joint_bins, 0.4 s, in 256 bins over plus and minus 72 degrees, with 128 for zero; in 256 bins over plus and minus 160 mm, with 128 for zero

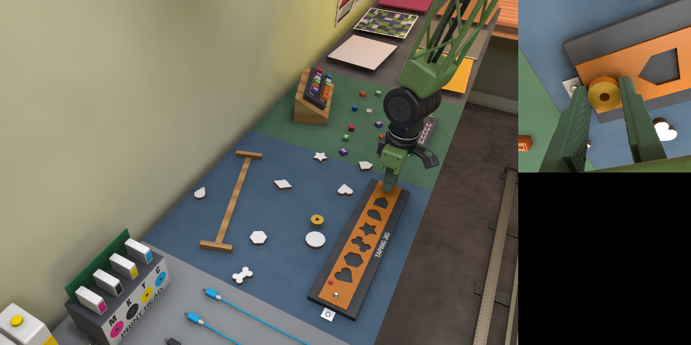R joints 19 29 139 0 12 166, 551 -164 28, 0 0 -100, 8 100 0, 28. Torso joints 602. Base. Camera 449 649 753, 37 -65 -67, -87 -50 -1

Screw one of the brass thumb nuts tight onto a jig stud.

128 128 128 128 128 128 106 128 128 128 128
